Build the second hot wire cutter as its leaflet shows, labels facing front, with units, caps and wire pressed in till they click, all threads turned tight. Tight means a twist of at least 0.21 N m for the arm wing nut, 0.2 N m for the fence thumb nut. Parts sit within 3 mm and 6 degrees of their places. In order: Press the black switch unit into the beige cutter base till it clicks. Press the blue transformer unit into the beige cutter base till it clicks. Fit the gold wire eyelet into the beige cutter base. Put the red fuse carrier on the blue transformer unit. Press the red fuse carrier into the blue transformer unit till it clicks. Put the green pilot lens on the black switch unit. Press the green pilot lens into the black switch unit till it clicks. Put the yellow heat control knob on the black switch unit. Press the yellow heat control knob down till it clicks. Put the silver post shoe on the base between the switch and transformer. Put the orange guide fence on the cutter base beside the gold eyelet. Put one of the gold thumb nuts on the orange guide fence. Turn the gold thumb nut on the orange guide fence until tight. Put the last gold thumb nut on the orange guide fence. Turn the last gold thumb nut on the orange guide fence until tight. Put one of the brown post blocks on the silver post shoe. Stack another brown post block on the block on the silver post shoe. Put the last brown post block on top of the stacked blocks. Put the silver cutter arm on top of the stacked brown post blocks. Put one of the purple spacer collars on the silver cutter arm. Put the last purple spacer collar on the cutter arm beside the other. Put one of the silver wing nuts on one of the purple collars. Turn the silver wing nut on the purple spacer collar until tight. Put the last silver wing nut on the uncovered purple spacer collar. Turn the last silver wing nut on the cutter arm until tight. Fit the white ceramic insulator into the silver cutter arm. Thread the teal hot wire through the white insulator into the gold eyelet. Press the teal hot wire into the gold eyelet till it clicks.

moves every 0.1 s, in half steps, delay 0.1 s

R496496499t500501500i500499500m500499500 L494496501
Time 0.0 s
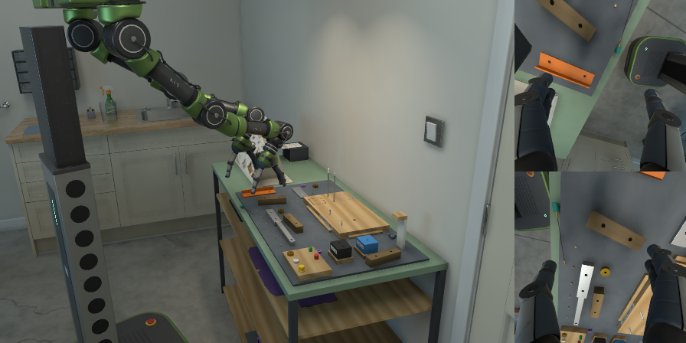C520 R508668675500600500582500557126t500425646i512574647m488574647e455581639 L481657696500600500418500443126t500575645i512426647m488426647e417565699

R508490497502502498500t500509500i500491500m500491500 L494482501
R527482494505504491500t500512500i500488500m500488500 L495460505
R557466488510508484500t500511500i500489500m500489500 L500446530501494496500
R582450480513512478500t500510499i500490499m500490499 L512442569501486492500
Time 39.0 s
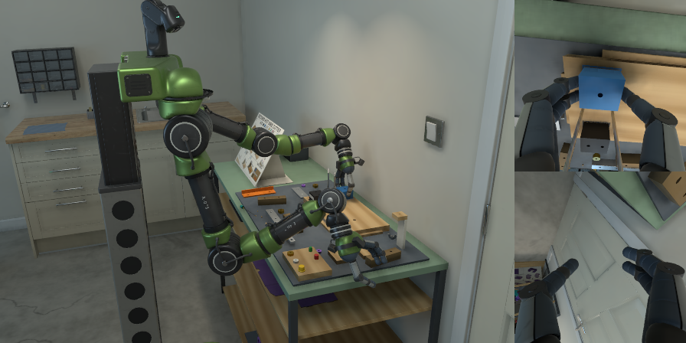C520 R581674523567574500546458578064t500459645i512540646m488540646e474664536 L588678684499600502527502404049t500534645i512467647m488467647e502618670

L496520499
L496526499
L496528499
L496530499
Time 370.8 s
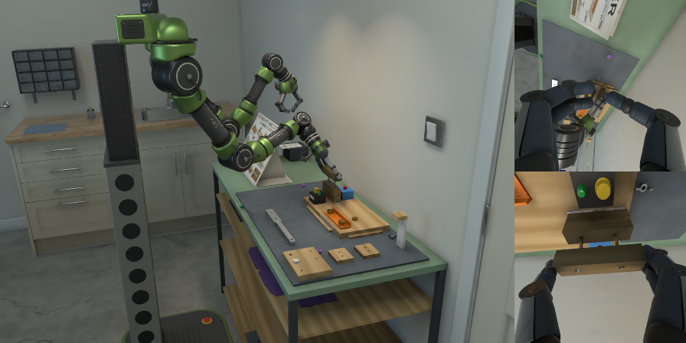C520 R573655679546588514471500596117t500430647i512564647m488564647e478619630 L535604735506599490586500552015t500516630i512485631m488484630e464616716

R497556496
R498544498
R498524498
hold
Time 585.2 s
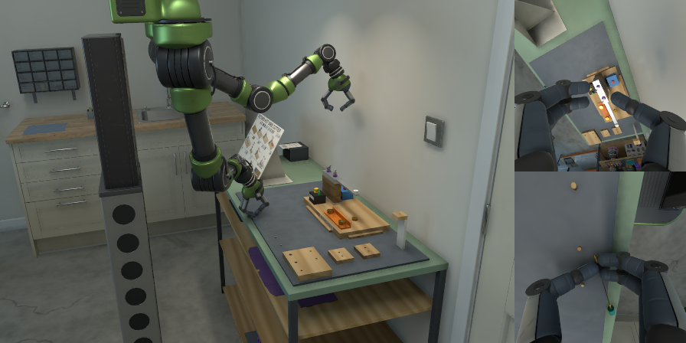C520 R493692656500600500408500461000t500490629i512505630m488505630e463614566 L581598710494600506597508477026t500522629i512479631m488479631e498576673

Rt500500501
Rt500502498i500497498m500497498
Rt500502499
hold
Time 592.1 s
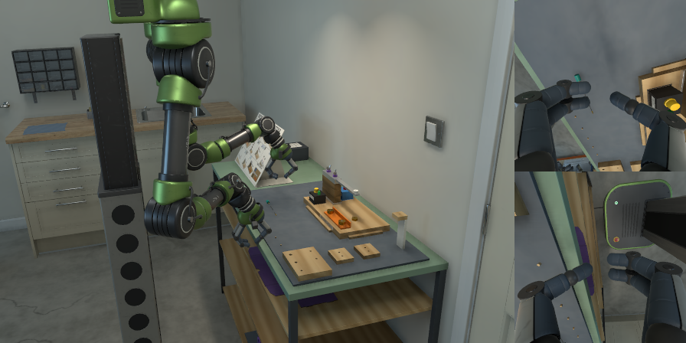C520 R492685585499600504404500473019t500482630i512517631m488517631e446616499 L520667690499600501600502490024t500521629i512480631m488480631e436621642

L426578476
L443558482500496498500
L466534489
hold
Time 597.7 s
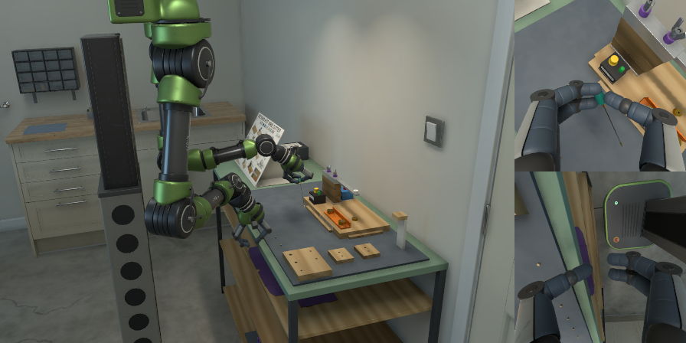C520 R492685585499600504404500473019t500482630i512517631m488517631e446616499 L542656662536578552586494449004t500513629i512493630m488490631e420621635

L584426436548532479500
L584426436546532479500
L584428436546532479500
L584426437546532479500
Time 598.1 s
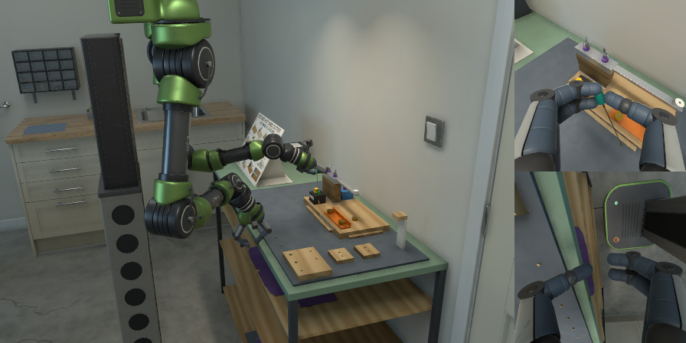C520 R492685585499600504404500473019t500482630i512517631m488517631e446616499 L558643651555556562574501433004t500513629i512493630m488490631e427621635

L584426437546532479500
L584426437546532479500
L584426439546532479500
L584426439548532479500
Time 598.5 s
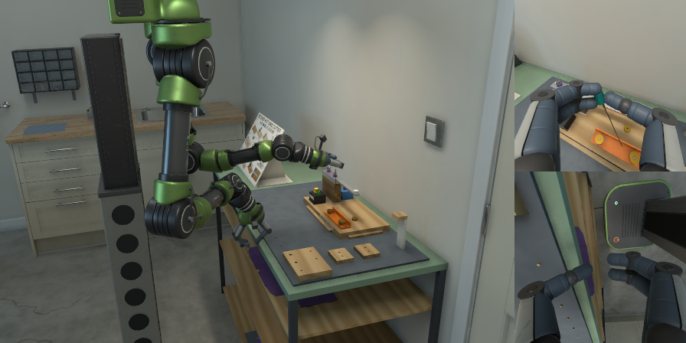C520 R492685585499600504404500473019t500482630i512517631m488517631e446616499 L573629640572531562561514422004t500513629i512493630m488490631e436621634

L581428442546530479500
L564446452536526485500
L546468467525518488500
L524488482513510494500
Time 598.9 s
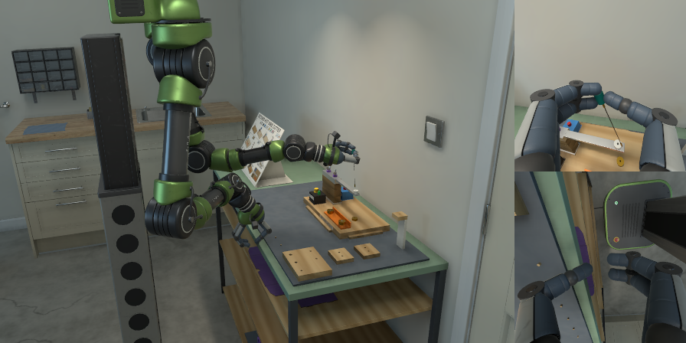C520 R492685585499600504404500473019t500482630i512517631m488517631e446616499 L587618631584507554550528418004t500513629i512493630m488490631e446619631

hold
hold
Lt500498500i500501499m500504497
hold
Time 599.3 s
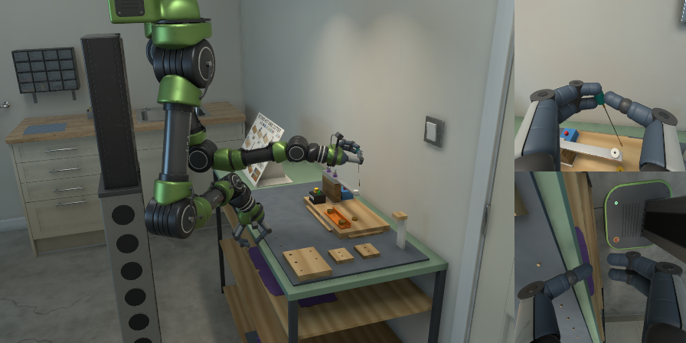C520 R492685585499600504404500473019t500482630i512517631m488517631e446616499 L589617629586504552548531418004t500513629i512493630m488490631e449619631

hold
hold
L496506501507500503500
L496516501513500506500
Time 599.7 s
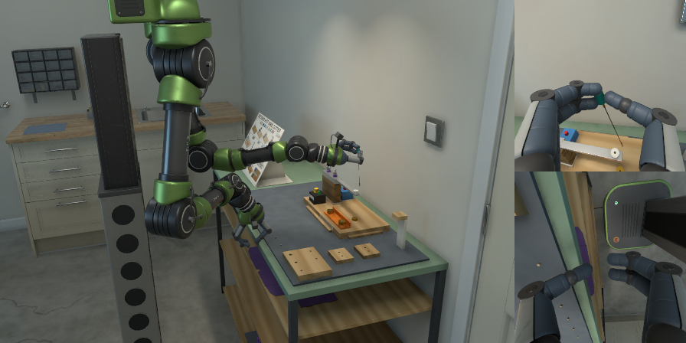C520 R492685585499600504404500473019t500482630i512517631m488517631e446616499 L589617629586504552548531418004t500513630i512493629m488491630e449619631

L496522499520500509500
L496522501520500509500
L496516501513500508500
hold
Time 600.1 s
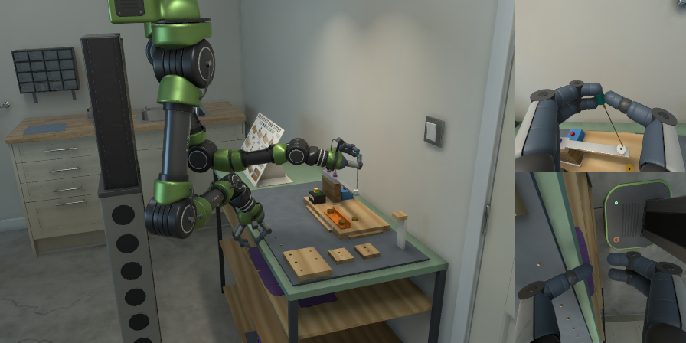C520 R492685585499600504404500473019t500482630i512517631m488517631e446616499 L589621629585502552546542422004t500513630i512494629m488491630e449619631

L498502500502500502500
L498498500
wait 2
Lt500497498m500503499
L498502500
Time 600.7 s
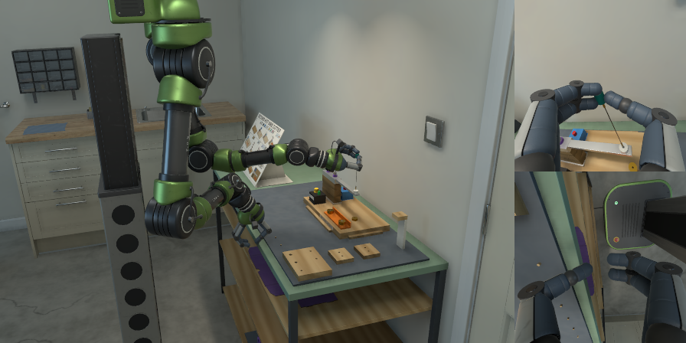C520 R492685585499600504404500473019t500482630i512517631m488517631e446616499 L589622629585503552546544423004t500513630i512494629m488491630e449619631

L498506500
L498512500
L496514501
L496512501
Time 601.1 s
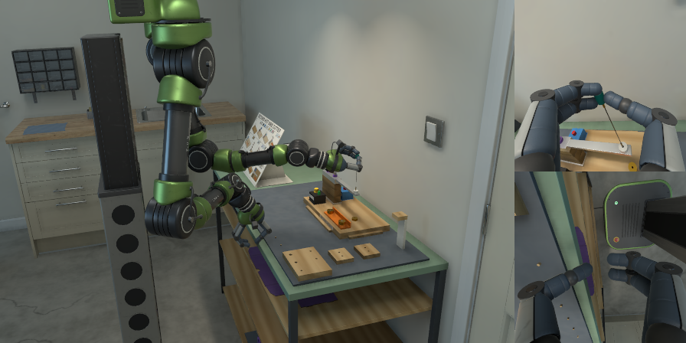C520 R492685585499600504404500473019t500482630i512517631m488517631e446616499 L589623629585503552546544423004t500513629i512493629m488491631e449619631

hold
L498502500
hold
hold
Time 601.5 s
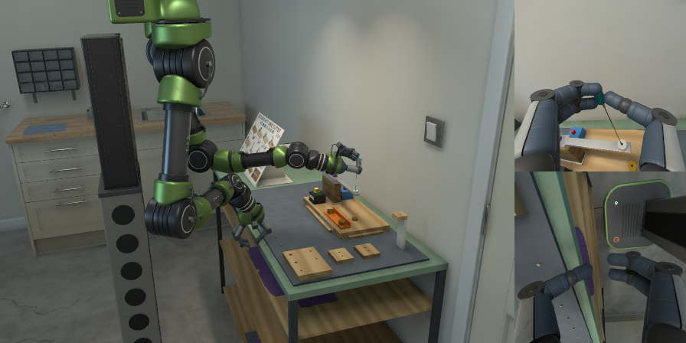C520 R492685585499600504404500473019t500482630i512517631m488517631e446616499 L589624629585503552546544423004t500513629i512493629m488490631e449619631

hold
L498502500
L498508500
L498518500
L498528500
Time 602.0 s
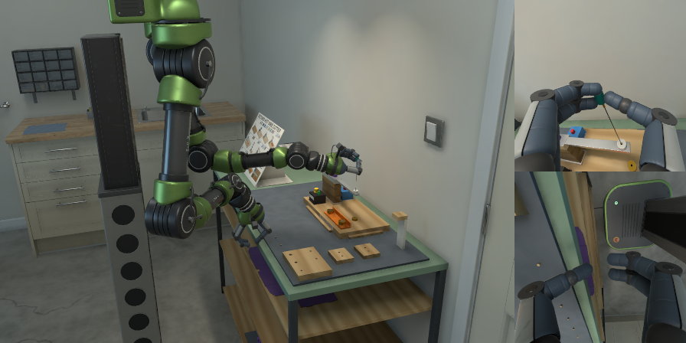C520 R492685585499600504404500473019t500482630i512517631m488517631e446616499 L589625629585503552546544423004t500513629i512493629m488490631e449619631

L498542500
L498552500
L496558501
L496558501500500498500
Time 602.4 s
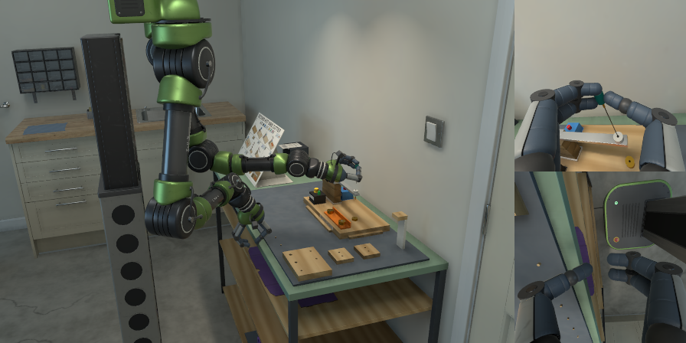C520 R492685585499600504404500473019t500482630i512517631m488517631e446616499 L589633629585503552546544423004t500513629i512493629m488490631e449619631

L498558500
L498558498
L498554498
L498546498
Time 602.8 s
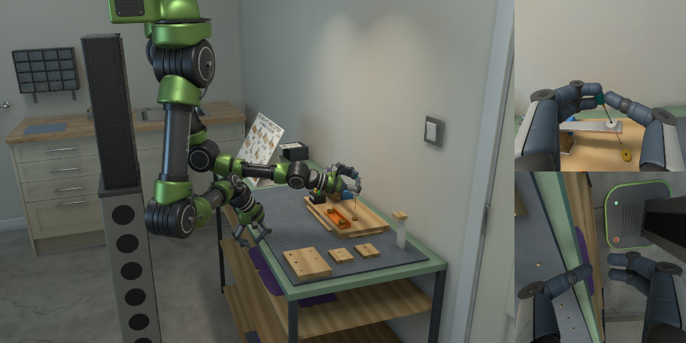C520 R492685585499600504404500473019t500482630i512517631m488517631e446616499 L589643629585502552546543423004t500513629i512493629m488490631e450618631

L498532500
L498522500
hold
hold
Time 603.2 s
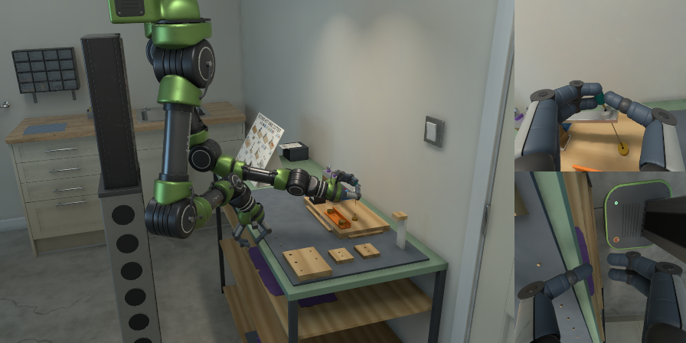C520 R492685585499600504404500473019t500482630i512517631m488517631e446616499 L589649629585502552546543423004t500513629i512493629m488490631e451618630

hold
Li500500501
hold
hold
hold
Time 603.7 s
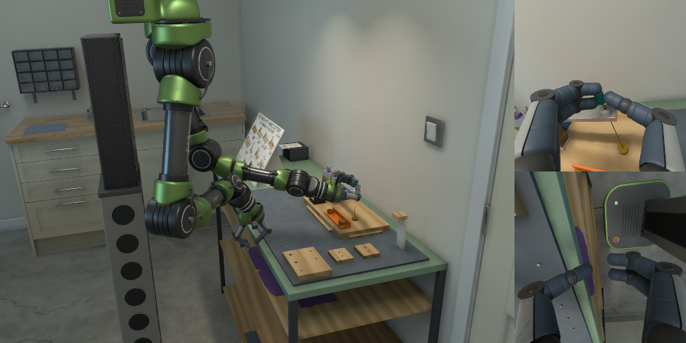C520 R492685585499600504404500473019t500482630i512517631m488517631e446616499 L589650629585502552546543423004t500513629i512493630m488490631e452618630

L498500502502500500500
hold
hold
L498502500
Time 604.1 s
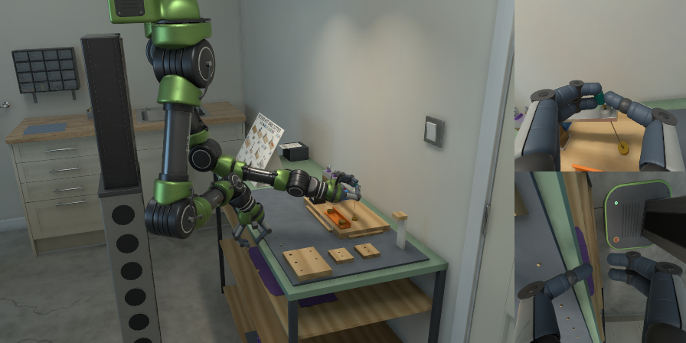C520 R492685585499600504404500473019t500482630i512517631m488517631e446616499 L589650629585502552546544423004t500513629i512493630m488490631e452618630

L498504500
L498508500
L498508500
hold
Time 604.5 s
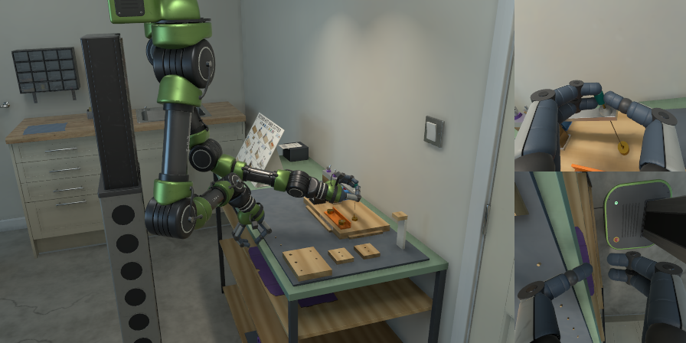C520 R492685585499600504404500473019t500482630i512517631m488517631e446616499 L589651629585502552546544423004t500513629i512493630m488490631e452618630

L496506501
hold
Li500501499
hold
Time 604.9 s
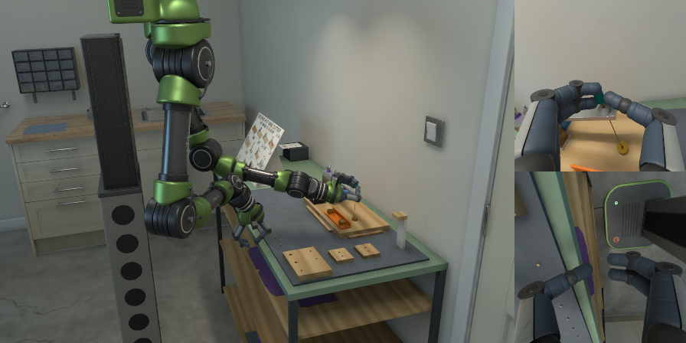C520 R492685585499600504404500473019t500482630i512517631m488517631e446616499 L590651629585501552546544423004t500513629i512493630m488490631e453618630

hold
L494506503500500500500
hold
hold
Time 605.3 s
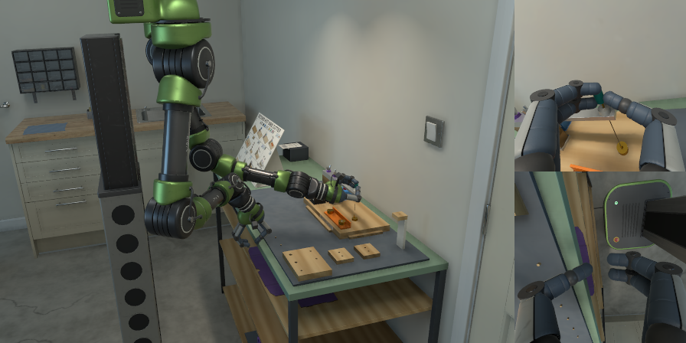C520 R492685585499600504404500473019t500482630i512517631m488517631e446616499 L590651629586501552546544423004t500513629i512493630m488490631e453618630

hold
L496500503
L496494503
L496492503
hold
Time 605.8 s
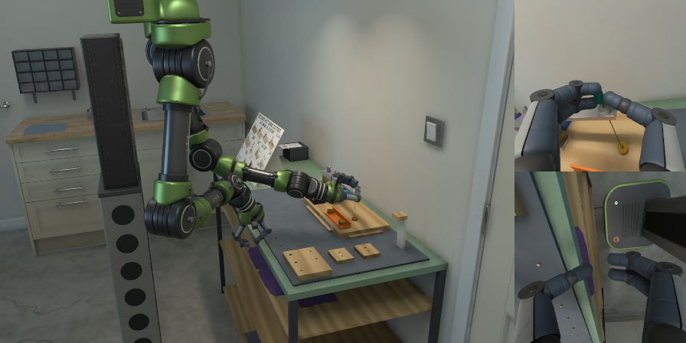C520 R492685585499600504404500473019t500482630i512517631m488517631e446616499 L589651629585501552546544423004t500513629i512493630m488490631e452618630

Lt500499500
hold
hold
hold
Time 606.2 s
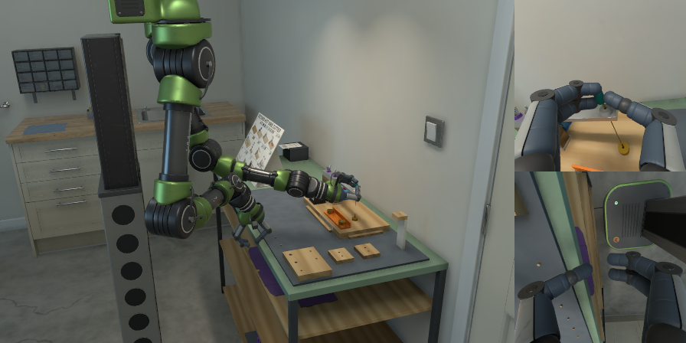C520 R492685585499600504404500473019t500482630i512517631m488517631e446616499 L589650629585501552546544423004t500513629i512493630m488490631e452618630

hold
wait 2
L496500501
L496502501
hold
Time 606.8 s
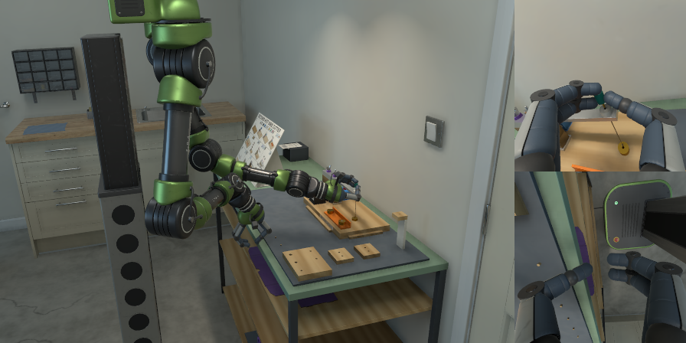C520 R492685585499600504404500473019t500482630i512517631m488517631e446616499 L589650629585501552546544423004t500513629i512493630m488490631e452618630

hold
hold
hold
hold
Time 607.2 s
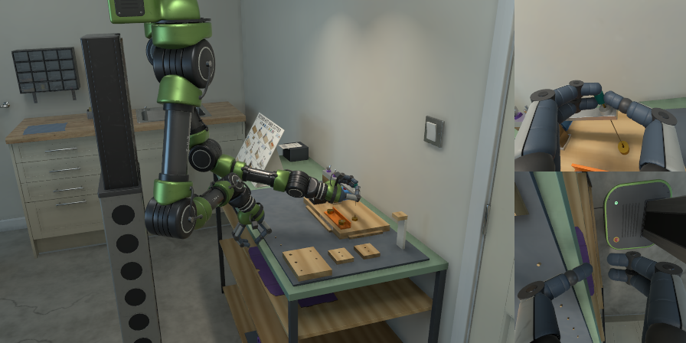C520 R492685585499600504404500473019t500482630i512517631m488517631e446616499 L589650629585501552546544423004t500513629i512493630m488490631e452618630

L498498498500500502500
hold
L498502498
L498504500
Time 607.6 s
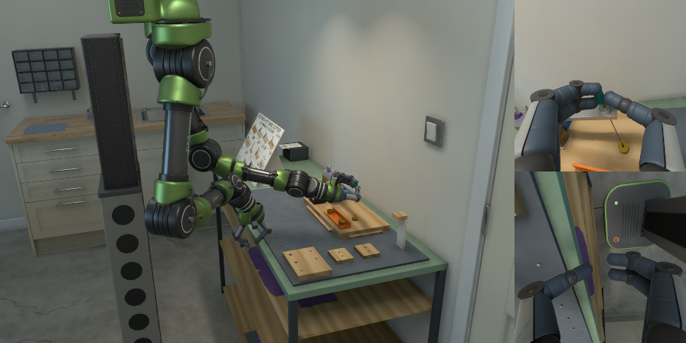C520 R492685585499600504404500473019t500482630i512517631m488517631e446616499 L589650629585502552546544423004t500513629i512493630m488490631e452618630

hold
hold
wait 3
L498500500
L498502500
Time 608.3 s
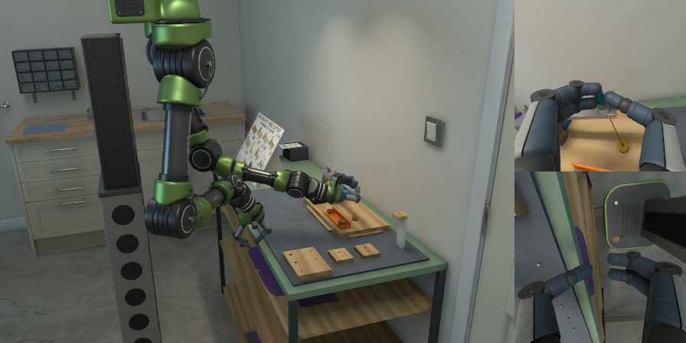C520 R492685585499600504404500473019t500482630i512517631m488517631e446616499 L589651629585502552546544423004t500513629i512493630m488490631e452618630

L498502500
hold
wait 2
Lt500499500m500501500
Lt500501500m500501500
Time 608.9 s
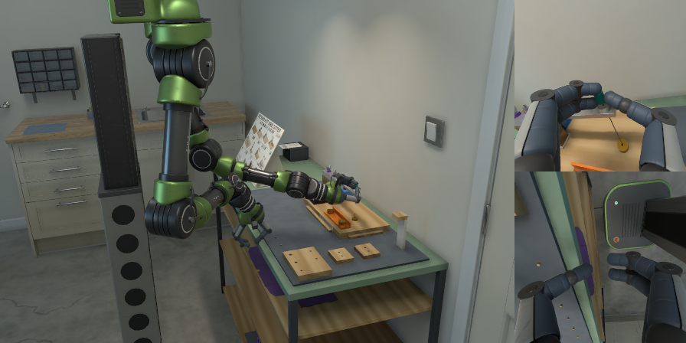C520 R492685585499600504404500473019t500482630i512517631m488517631e446616499 L589652629585502552546544423004t500513629i512493630m488490631e452618630

Lt500502500i500498500m500498500
L498496500t500503500i500497500m500497500
L498490500t500504499i500495500m500496499
L498482500t500508500i500489501m500491500
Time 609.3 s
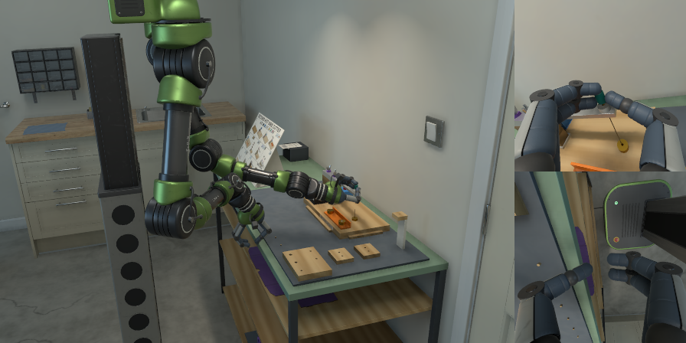C520 R492685585499600504404500473019t500482630i512517631m488517631e446616499 L589652629585502552546544423007t500515630i512492630m488489631e452618630

L498472500t500506500i500489501m500491500
L496464503i500491501m500493500
L492468515i500495500
L488478526
